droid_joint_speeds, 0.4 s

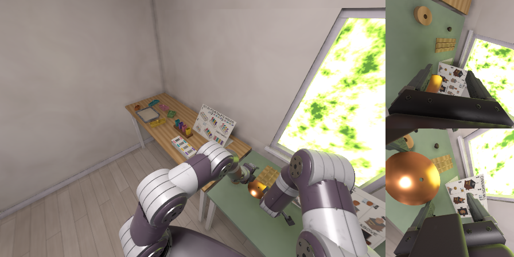R joints -7 26 34 120 33 -49 -81, 469 -234 1178, 67 -33 -67, 52 -43 74, 80. L joints -31 29 49 73 -14 -20 -73, 539 -117 1177, 60 -45 -66, 61 -28 74, 80. Torso joints 986. Base. Camera 22 30 1871, 71 28 -65, 37 -93 0

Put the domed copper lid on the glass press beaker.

[0.00, 0.00, 0.00, 0.00, 0.00, 0.00, 0.00, 0.14, 0.00, 0.01, 0.00, -0.01, 0.00, 0.00, 0.00, 0.14, 0.000, 0.005, -0.005, -0.032]
